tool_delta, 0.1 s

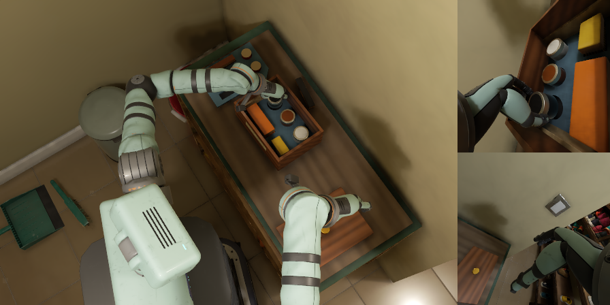R 149 1145 244, 0 100 0, 97 0 23, 81, tips 13 -10 103, 18 89 104, 3 90 105. L 19 1537 696, 2 98 21, -100 0 7, 27, tips 13 -12 104, 12 -67 105, 6 -38 53. Base. Camera 1615, -8 95 32, 100 8 0

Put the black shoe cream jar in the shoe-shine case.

R500500500 L504501514500500500485t501487498i501512498m500500500 B500500500
